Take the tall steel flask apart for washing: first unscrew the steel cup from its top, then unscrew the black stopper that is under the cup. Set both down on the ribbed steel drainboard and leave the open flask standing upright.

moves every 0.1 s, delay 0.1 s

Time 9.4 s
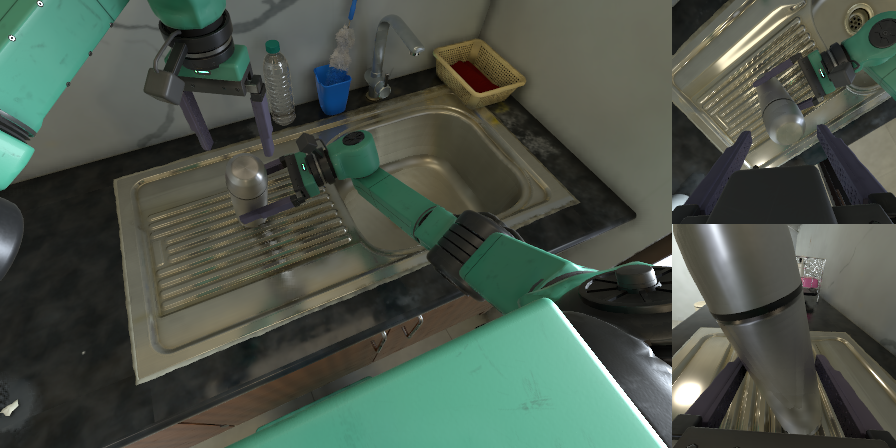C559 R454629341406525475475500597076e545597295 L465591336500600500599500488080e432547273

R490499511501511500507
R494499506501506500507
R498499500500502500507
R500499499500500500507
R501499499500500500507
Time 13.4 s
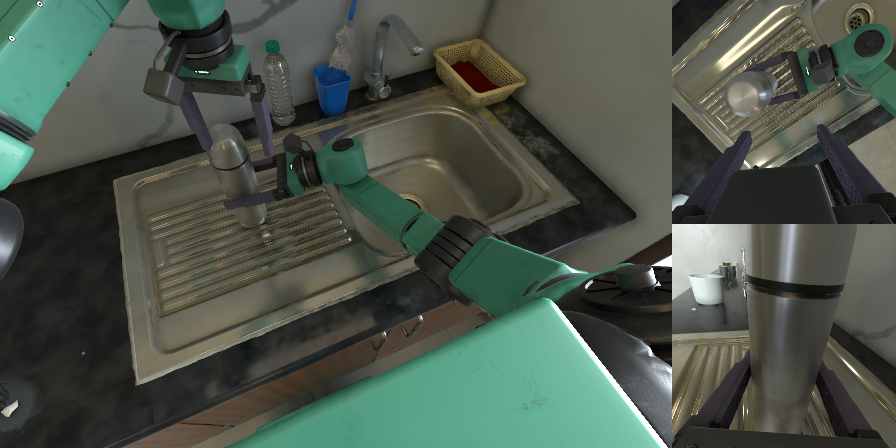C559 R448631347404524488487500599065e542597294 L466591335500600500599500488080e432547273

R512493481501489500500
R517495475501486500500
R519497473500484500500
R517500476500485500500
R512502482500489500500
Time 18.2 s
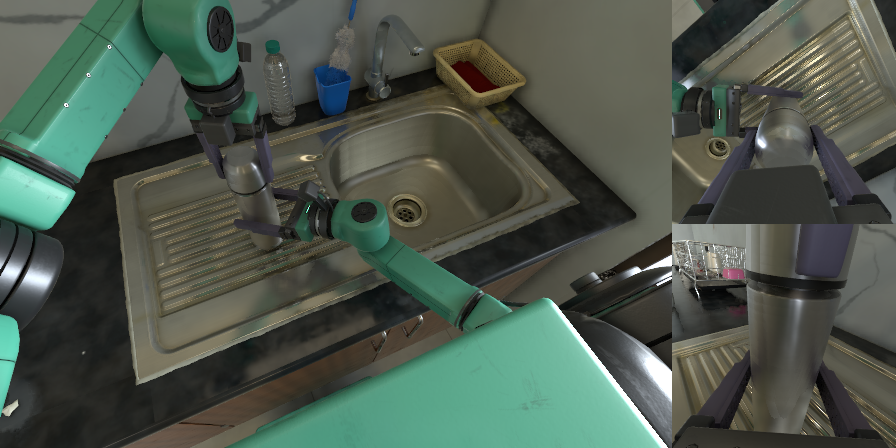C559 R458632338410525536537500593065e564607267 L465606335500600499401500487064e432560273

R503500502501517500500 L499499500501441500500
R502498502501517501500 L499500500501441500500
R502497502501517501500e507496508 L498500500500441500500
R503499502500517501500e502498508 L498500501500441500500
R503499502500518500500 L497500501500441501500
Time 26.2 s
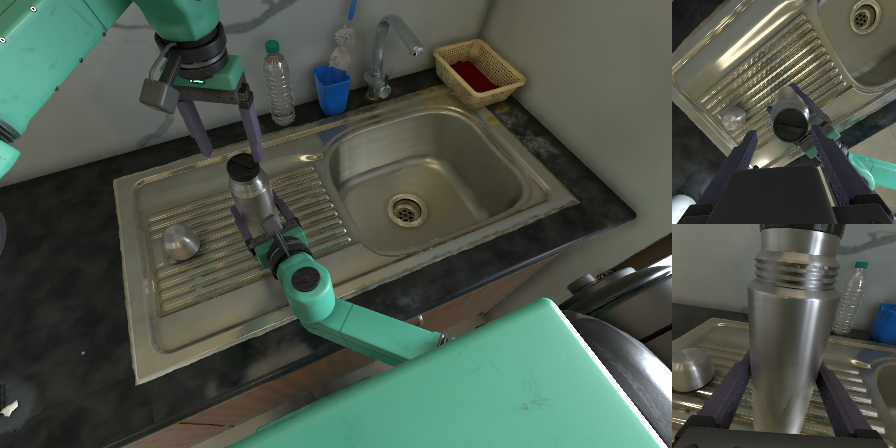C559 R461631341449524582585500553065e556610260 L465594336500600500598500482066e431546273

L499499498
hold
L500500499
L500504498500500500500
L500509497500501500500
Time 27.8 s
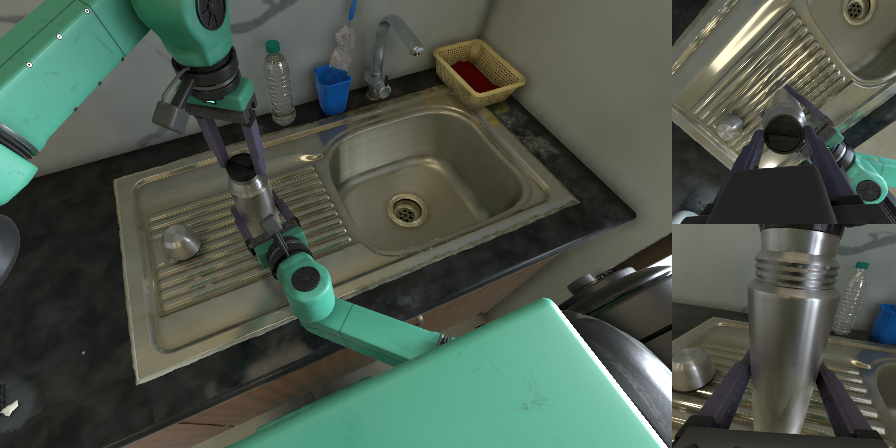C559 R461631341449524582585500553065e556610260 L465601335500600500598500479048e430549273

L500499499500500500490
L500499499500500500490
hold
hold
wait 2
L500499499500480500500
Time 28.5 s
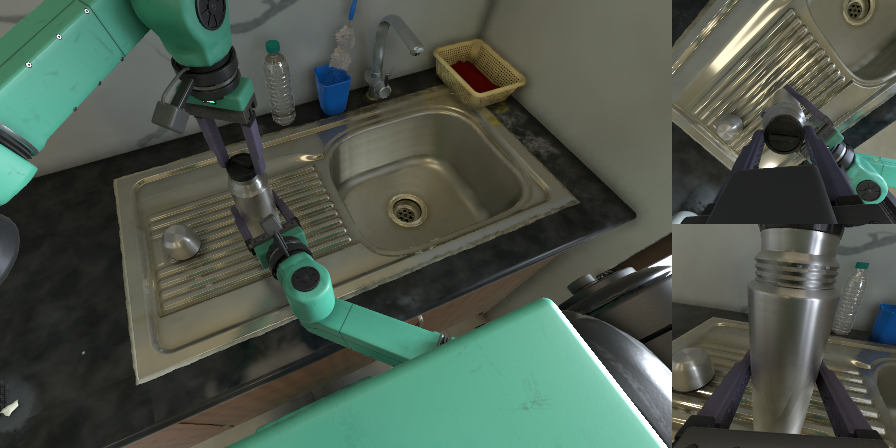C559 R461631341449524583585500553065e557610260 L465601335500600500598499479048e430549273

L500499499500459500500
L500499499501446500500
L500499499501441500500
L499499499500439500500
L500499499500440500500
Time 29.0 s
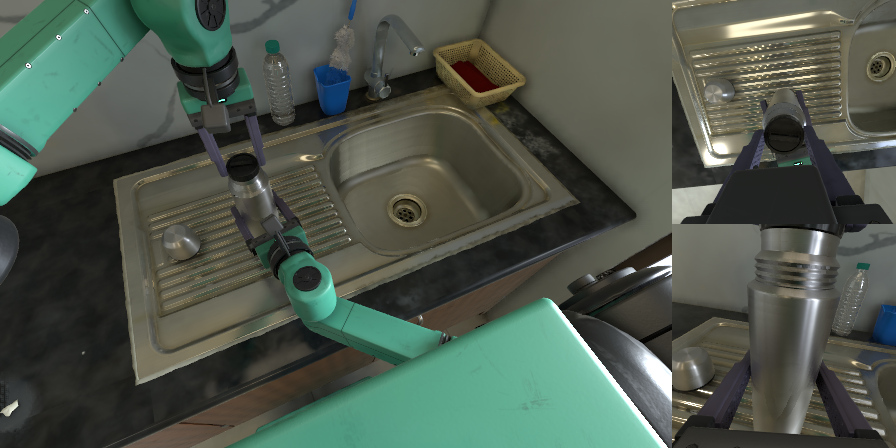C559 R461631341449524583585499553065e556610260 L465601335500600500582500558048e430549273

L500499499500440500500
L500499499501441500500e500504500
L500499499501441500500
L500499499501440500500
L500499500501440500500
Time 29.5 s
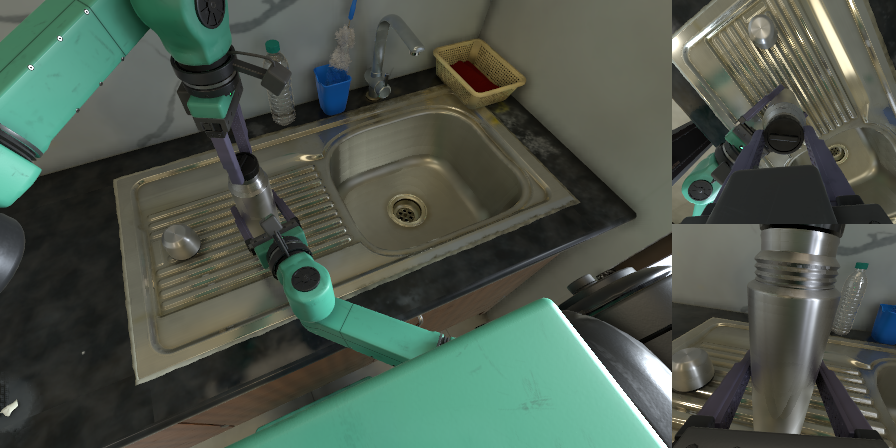C559 R461631341449524583585500553065e557610260 L465600335500600499484501599048e430550273

L500499500501441501500
L500499500501441501500
L500499500501440501500
L500499500501440501500
L499499499501441501500
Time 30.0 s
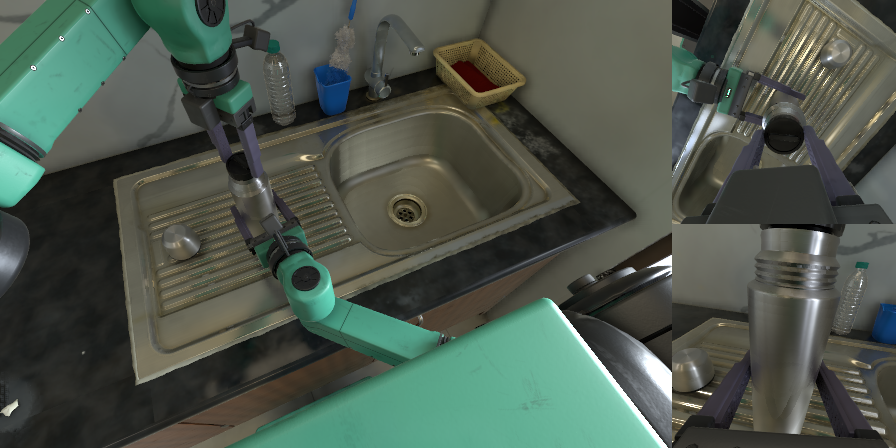C559 R461631341449524582585500553065e557610260 L465600335501600499404501528048e431551273

L499499499501441501500e499504499
L499499499501440501500
L499499500501440501500
L499499500501441501500
L499499499501441501500
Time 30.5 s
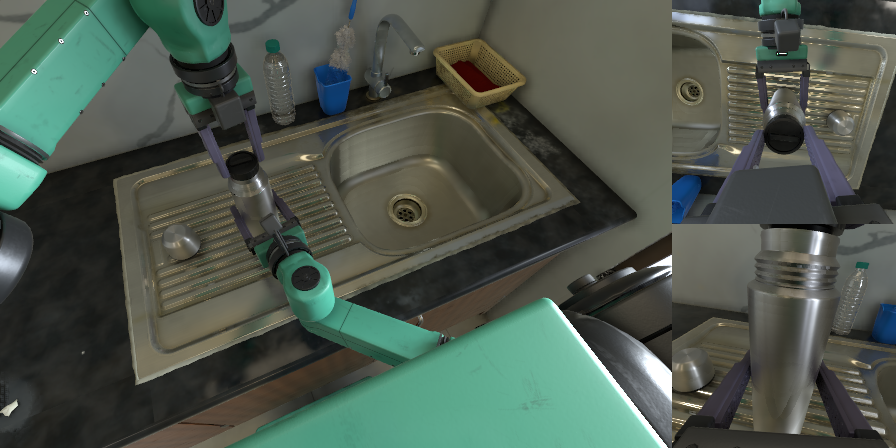C559 R461631341449524582585500553065e556610260 L465600335501600499433500426048e431552273

L499499499500440501500
L499499499500440501500
L500499499500440501500
L500499499500440501500e504506501
L499499499500443501500
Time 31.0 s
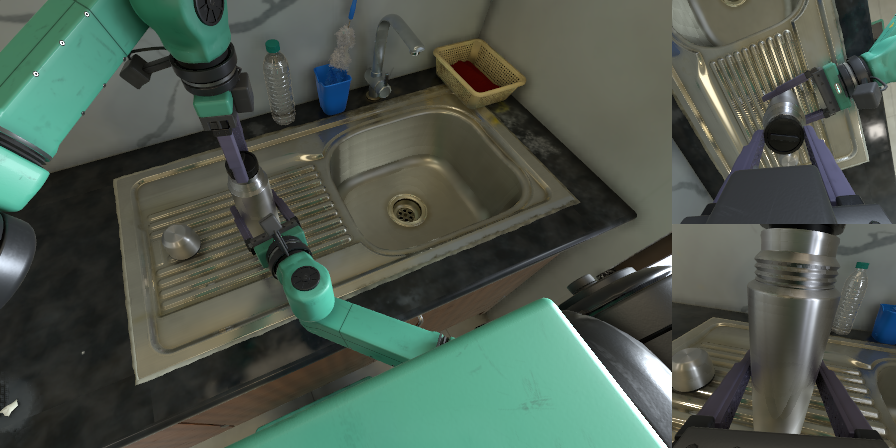C559 R461631341449524582585500553065e556610260 L465600335500600500538500407048e432554273

L499499499500453500500
L499499499500466500513
L500499499501482501500
L500499499501494501500
hold
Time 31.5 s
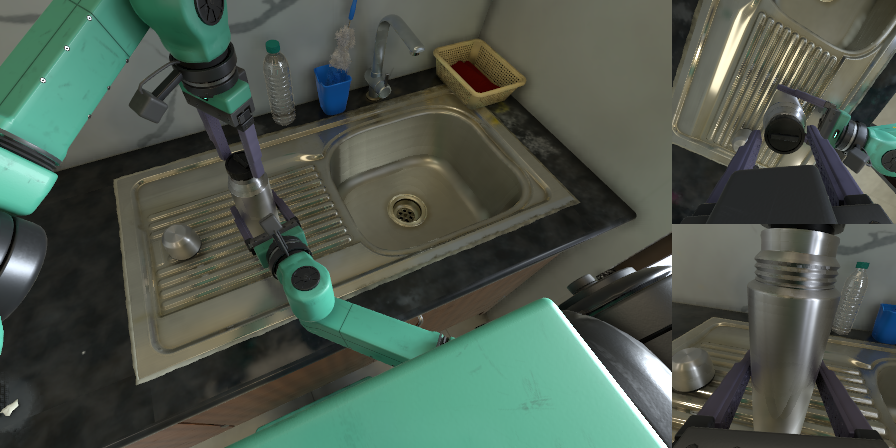C559 R461631341449524583585500553065e557610260 L465600336500600500586500448061e432555273

L501499498500504500500
L501499498500521500500
L500500498500540500500
L500500499500551500500
L500499499500554500500
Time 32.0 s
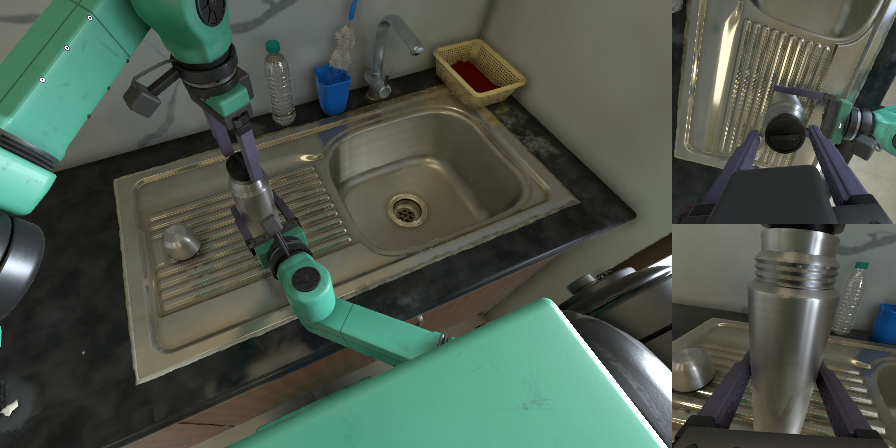C559 R461631341449524582585500553065e557610260 L465600335500600500550500413061e431554273

L500499499500555500500
L500499499500555500500
L500499498500556500500
L500499498500556500500
L500499499501555500500
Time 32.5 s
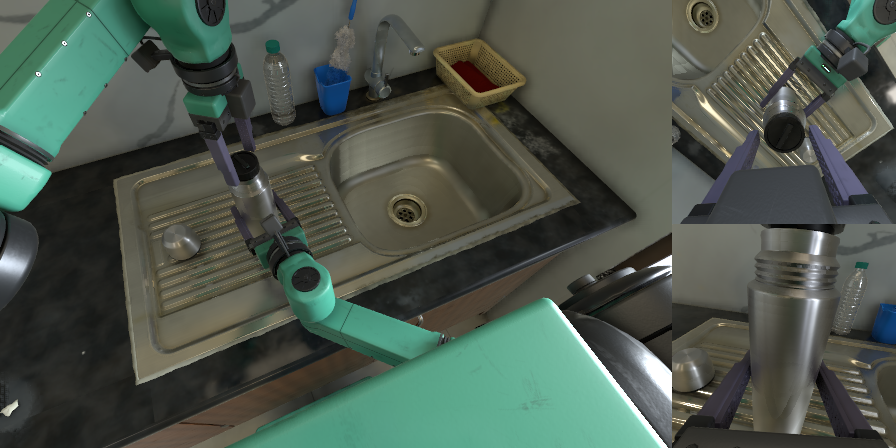C559 R461631341449524582585500553065e557610260 L465600335500600500459500409061e431552273

L500499499501555500500
L501499499500555500500
L501499499500556500500
L501499498500556500500
L500499498500555500500
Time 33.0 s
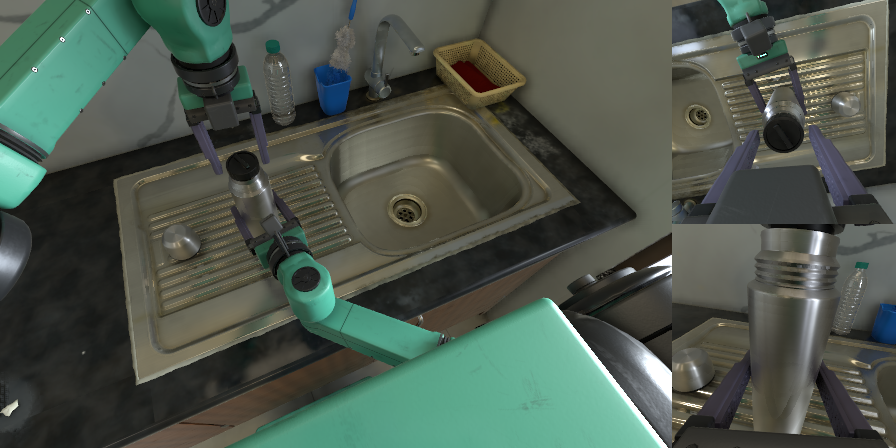C559 R461631341449524582585500553065e557610260 L465600335500600500401500490061e431551273

L500499499500555500500
L500499499500555500500
L500499499500556500500
L500499499500553500500
L500500498500540500500
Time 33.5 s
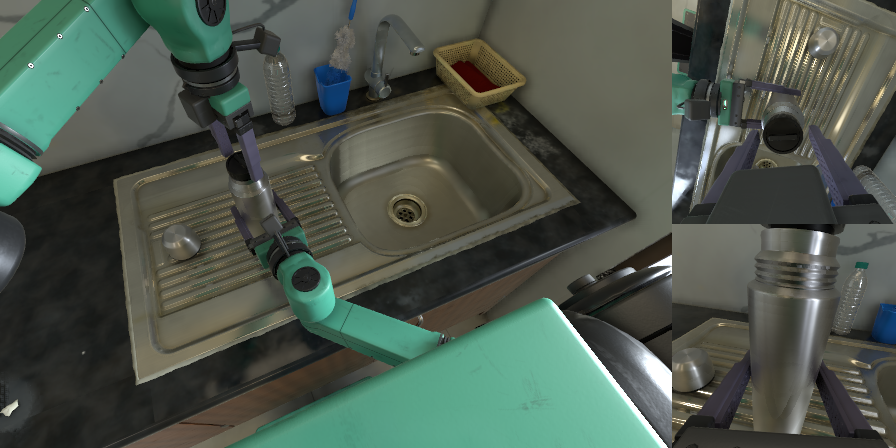C559 R461631341449524582585500553065e557610260 L465600336500600500441500581061e431550273

L500500498500526499460
L500499499500513499460
L500499499500503500460
L500499499500500501490
L500499499501496500490
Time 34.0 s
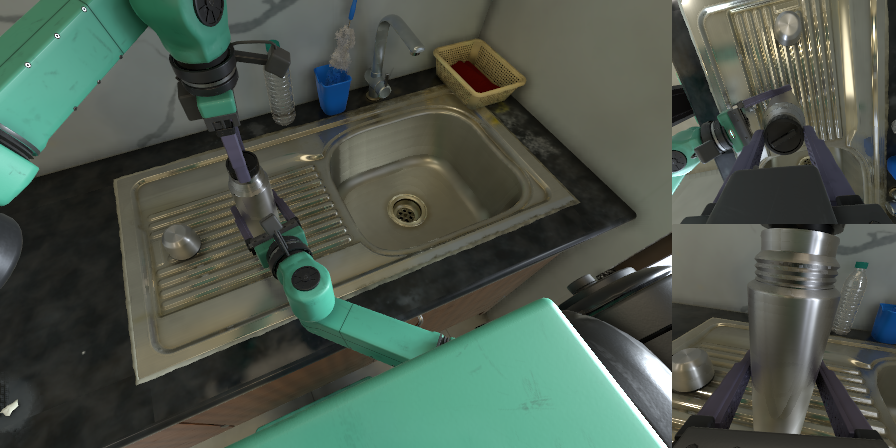C559 R461631341449524583585500553065e557610260 L465600335500600500471500596048e431550273

L500499499501478500490
L500499499500458500500
L500498499500447500500e503505501
L500498499500443501500
L500499499501442500500
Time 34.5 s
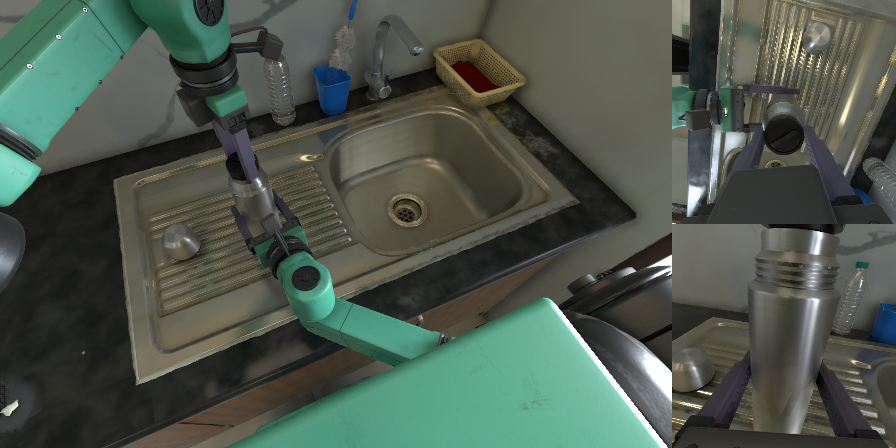C559 R461632341449524582585500553065e557610260 L465600335500600499413500550048e431551273

L500499499501441500500
L500498499501441500500
L500498500501442500500
L500498500501442500500
L500498500501441500500
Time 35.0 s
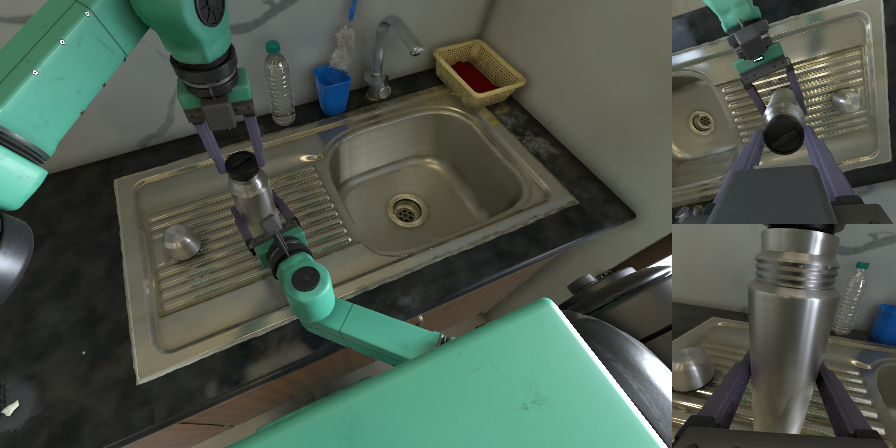C559 R461632341449524582585500553065e557610260 L465600335500600499411500455048e431552273

L500498500501441501500
L500498500501442501500
L500498500501442501500
L499498499501441501500
L499498499502441501500
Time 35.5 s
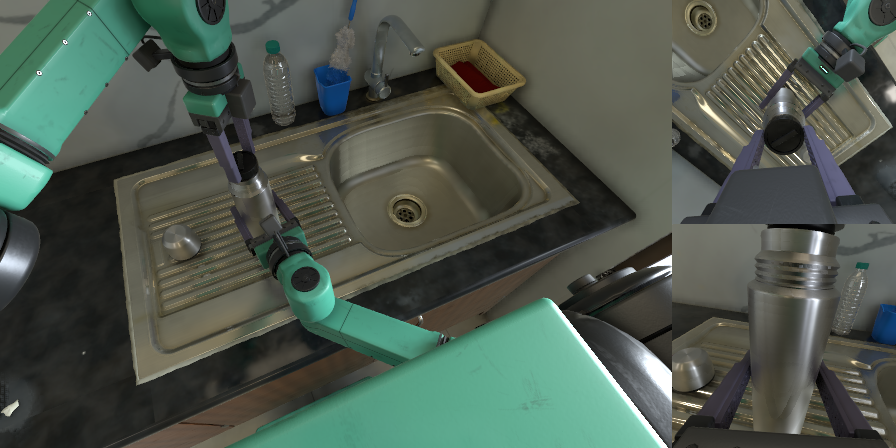C559 R461632341449524582585500553065e556610260 L465600335500600499500499400048e432553273

L499498499501442501500
L499498499501444501500
L500498499501450501500
L500495499501469501500
L500493499
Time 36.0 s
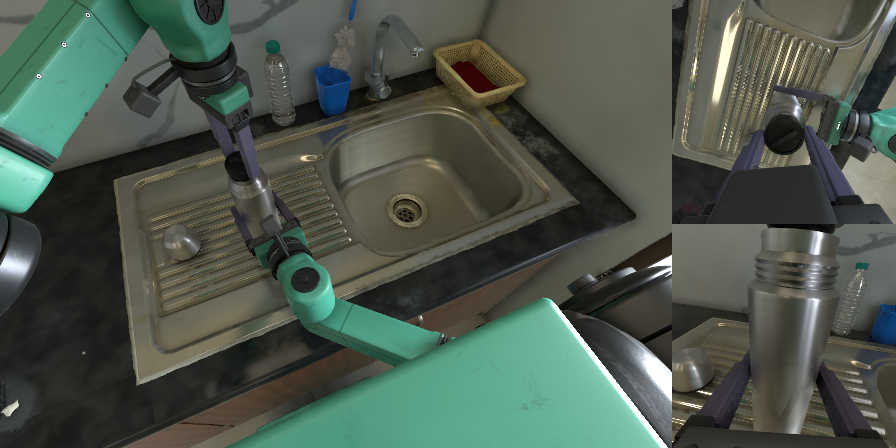C559 R461632341449524583585500553065e557610260 L465599335500600500583500445048e431553273

hold
L500498498
hold
hold
L501493498
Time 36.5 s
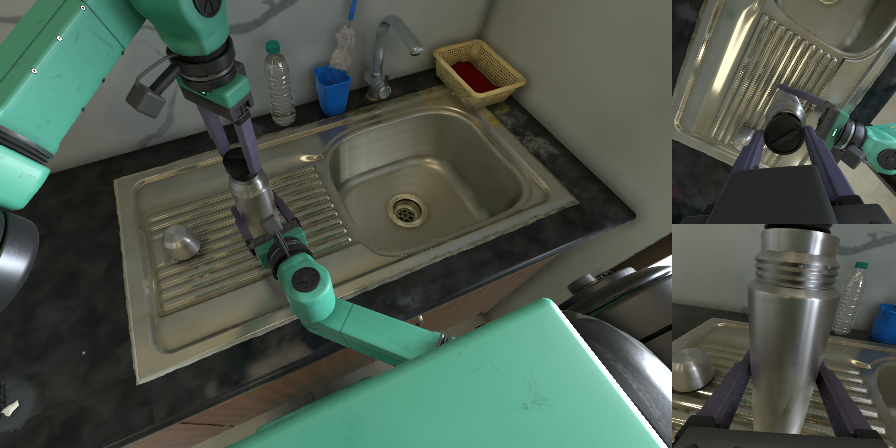C559 R461632341449524583585500553065e557610260 L465598335500600500585500448048e432553273

L499487497
L493482493500503500500
L484481486500507500500e484499493
L471489476500513500500e470504485
L462501469500518500500e458502475
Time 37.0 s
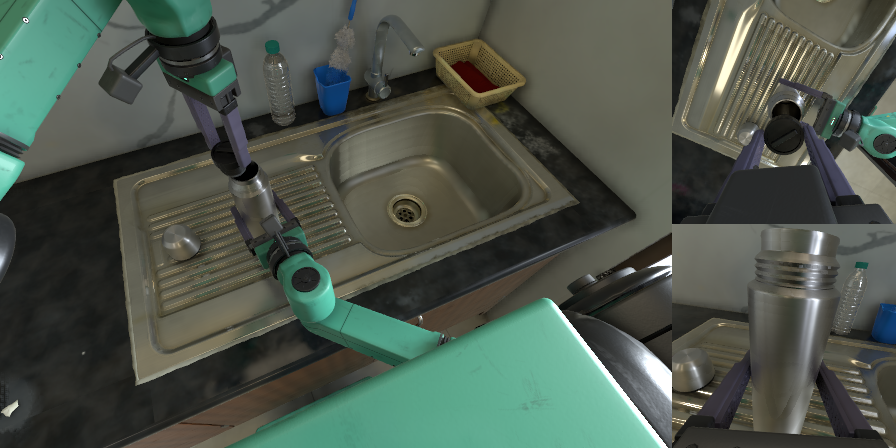C559 R461631341449524582585500553065e556610260 L460590331500600501581500442048e423551269

L463517469499520500500e459502471
L469533473499520500500
L479546482499519500500
L488554489499519500500
L496559495500520500500
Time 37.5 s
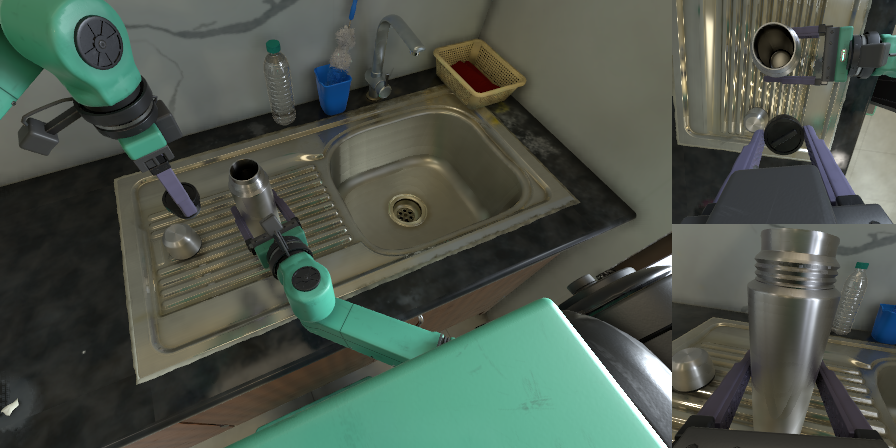C559 R462631341449524583585500553065e557610260 L444606319501600500555500417048e409559256

L500560498500520500500
L500560499501520501500
L501558499501519500500
L501549499501514500500
L501538500501509500500
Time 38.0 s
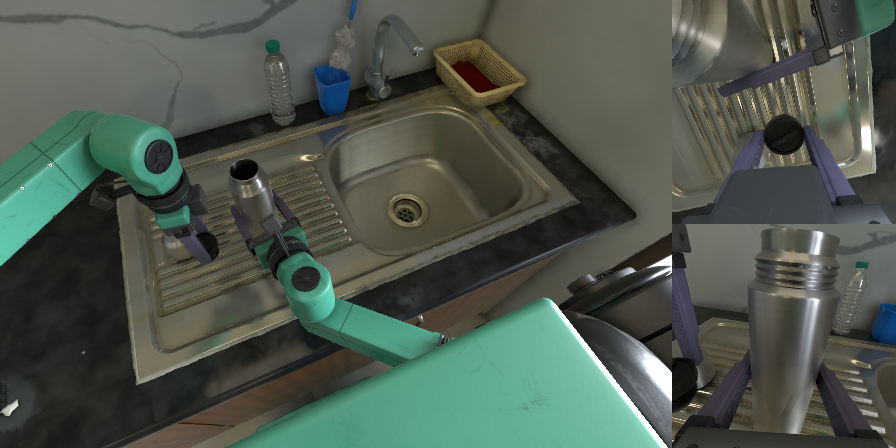C559 R461631341449524582585500553065e557610260 L443639318500600499521499402048e411570254

L500524500501505500500
L501511499
L500503499
hold
hold
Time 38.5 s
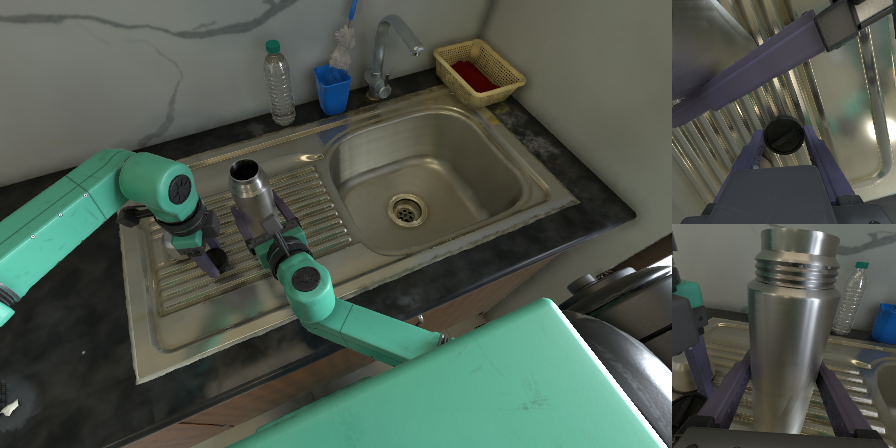C559 R461631341449524583585500553065e557610260 L443648318500600500515500401048e412573254

R500500500500500500516 L500499500500500500519
hold
hold
L501499499
hold
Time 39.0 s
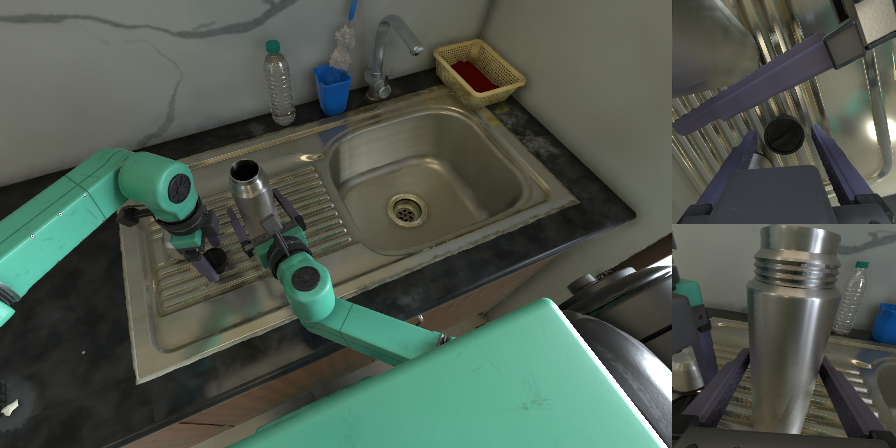C559 R461632341449524582585500553080e557610260 L443648318501600500515500401067e413573254

hold
R503499495500500499500 L500495499
R507498489499500499500 L500487499
R513495478496499498500 L499474495505500501500
R521490466492499495500 L497460488512500503500
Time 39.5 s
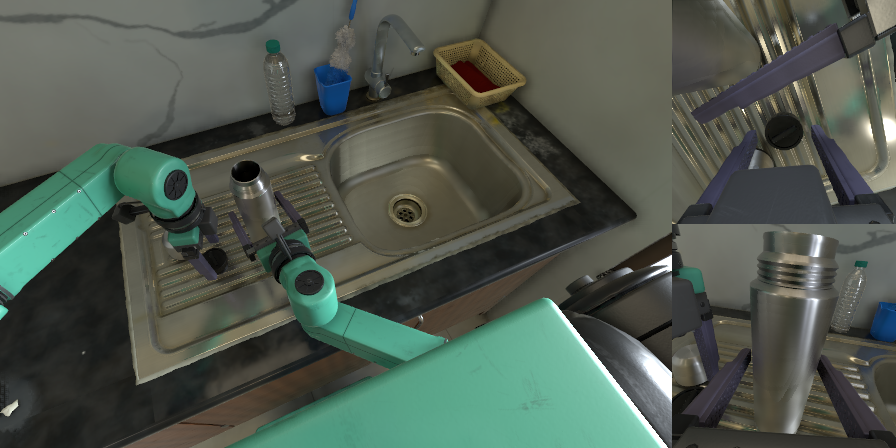C559 R464631336449527581585500553080e560610256 L443642317500600503515503401067e410571252

R525483460488500492500 L493453480520500504500
R525478459484500490500 L490453474527500504500
R520480465483499489500 L491461475526500504500
R513485476486499491500 L494474482519500503500
R508491489491500494500 L497486491510500501500
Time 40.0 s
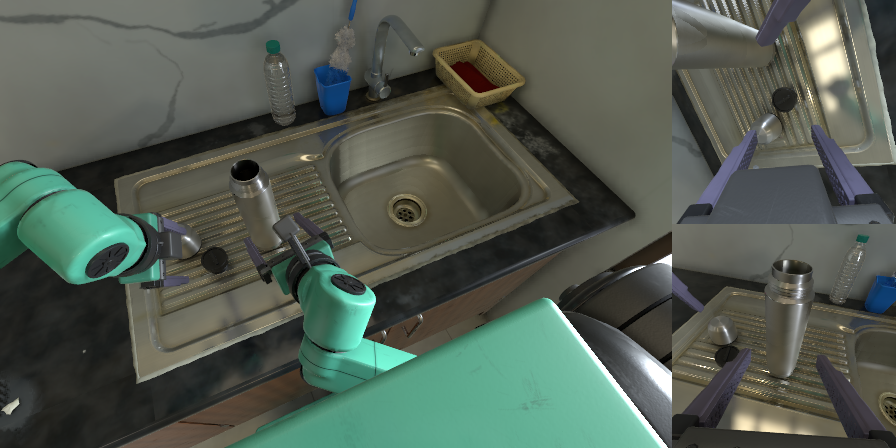C558 R476621319454555570584500555080e567607251 L439621307492590544513544411067e395562229

R504496497 L500495497503500500500
L501499500
hold
R501499499500500500500
hold
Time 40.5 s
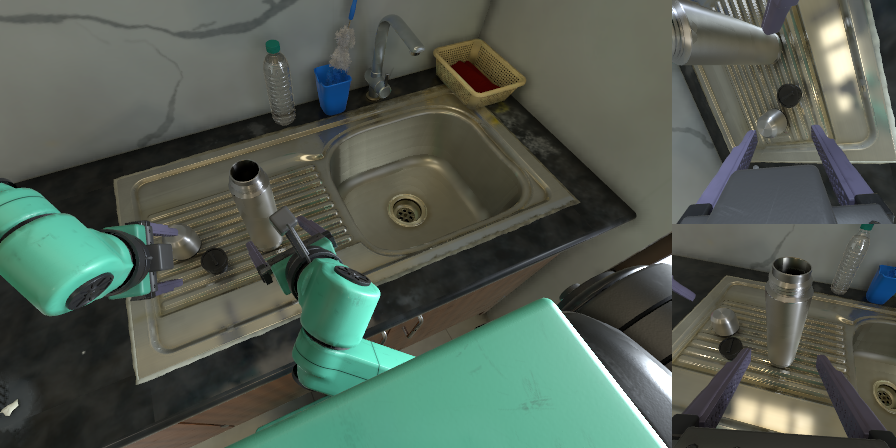C559 R477620318456559568584500555080e566608250 L438620306492588546513547413067e394561225

hold
hold
hold
R501500500 L502500500
R501500500
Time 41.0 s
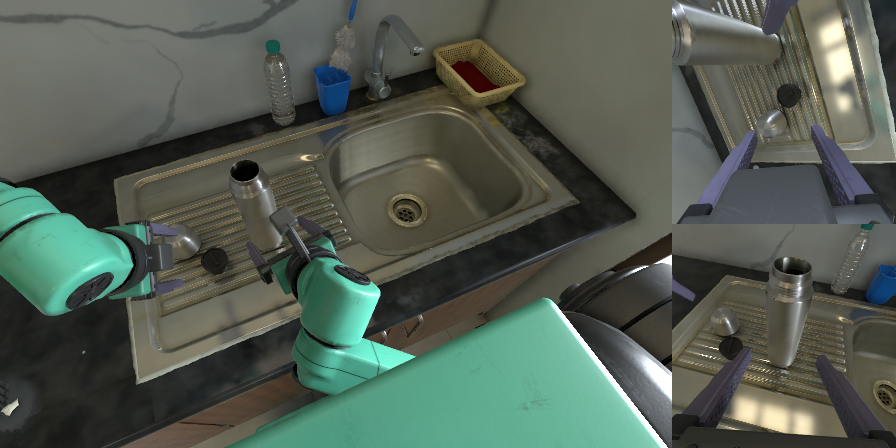C559 R477621318456559568584500555080e566608250 L439620306492588546513547413067e395561226

hold
hold
hold
hold
hold
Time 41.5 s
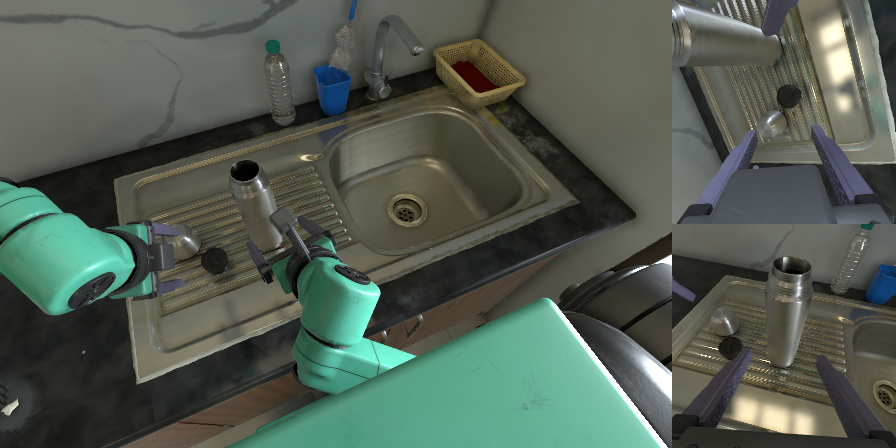C559 R477621318456559568584500555080e566608250 L439620306492588546513547413067e395561226

hold
hold
hold
hold
hold
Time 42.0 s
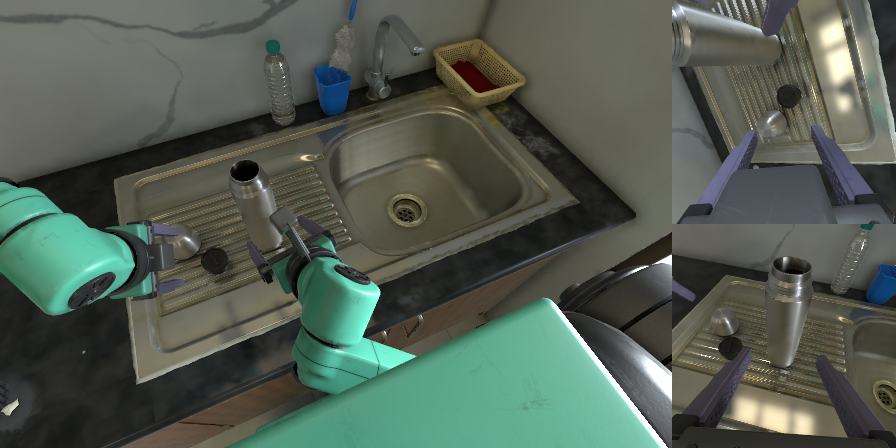C559 R477621318456559568584500555080e566608250 L439620306492588546513547413067e395561226

done
